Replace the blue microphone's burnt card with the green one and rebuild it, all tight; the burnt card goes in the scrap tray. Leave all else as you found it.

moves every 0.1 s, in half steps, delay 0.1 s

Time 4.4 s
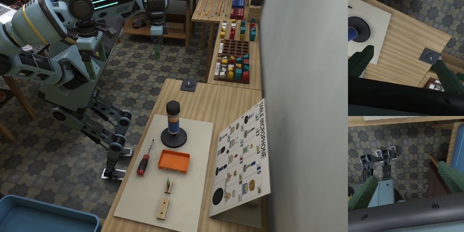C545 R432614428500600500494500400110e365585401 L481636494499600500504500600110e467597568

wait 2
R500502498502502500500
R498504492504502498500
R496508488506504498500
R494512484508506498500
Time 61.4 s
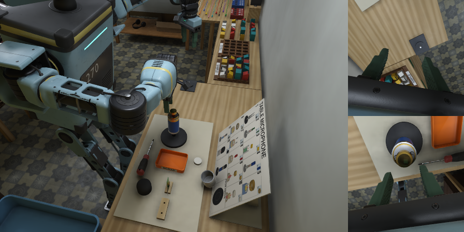C545 R493669435500600500478500402049e470606362 L516633504500600500439500579062e479586572

R522524492
R512520496
R504514500
R502506500
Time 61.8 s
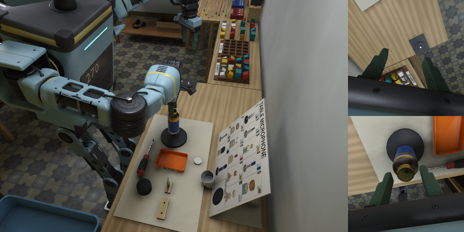C545 R497673434500600501478501402049e470609363 L516633504500600500439500579062e479586572

hold
hold
R500500500500500500492
hold
R500500500500500500492
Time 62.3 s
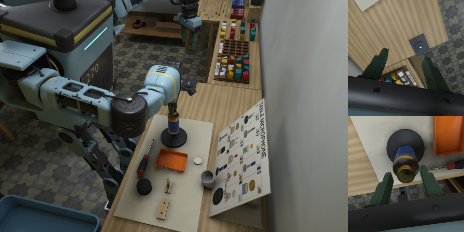C545 R497674434500600501478501402041e470609363 L516633504500600500439500579062e479586572

hold
R500500500500500500492
hold
R500500500500500500492
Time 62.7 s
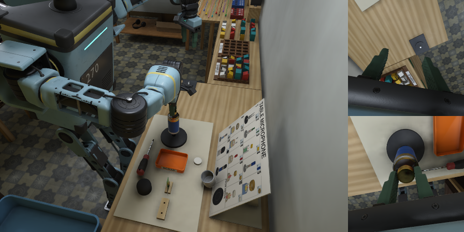C545 R497674434500600501478501402029e470609363 L516633504500600500439500579062e479586572

hold
R500500500500500500492
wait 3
R500494500
R500488500
R502478500
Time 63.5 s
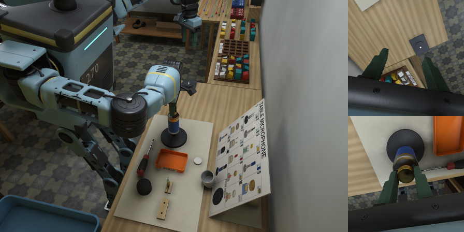C545 R497673434500600501478501402029e470609363 L516633504500600500439500579062e479586572

R504474500
R510474498
R514480496
R512488496
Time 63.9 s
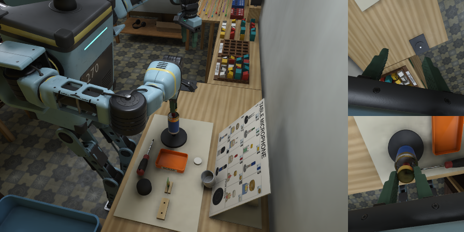C545 R498668434500600501478501402029e470606362 L516633504500600500439500579062e479586572

hold
hold
hold
R500506478
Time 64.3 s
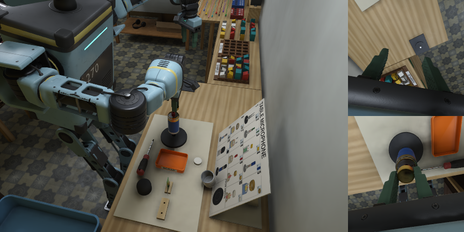C545 R500667433500600501479501402029e470605362 L516633504500600500439500579062e479586572

R504512452
R506520430
R506530416
R506544412
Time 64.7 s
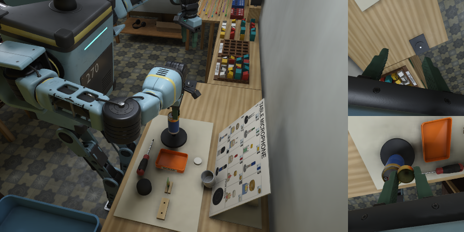C545 R501671419500600501478501402029e465607352 L516633504500600500439500579062e479586572

R506552414498500500500
R506556414
R506558414
R506558414
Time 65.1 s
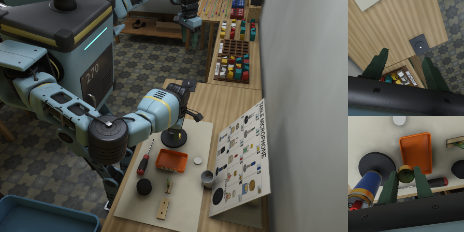C545 R503681403500600500478500402029e459611343 L516633504500600500439500579062e479586572

R506558414
R506556414
R506556416
R506558416
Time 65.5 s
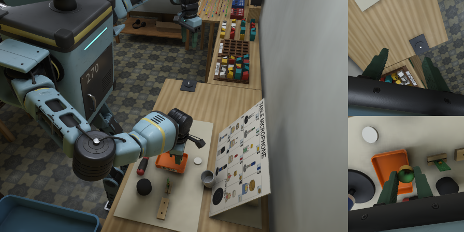C545 R504694384500600500478500402029e452616334 L516633504500600500439500579062e479586572

R506558416e478514484
R506556418
R506552426498500500500
R502548450
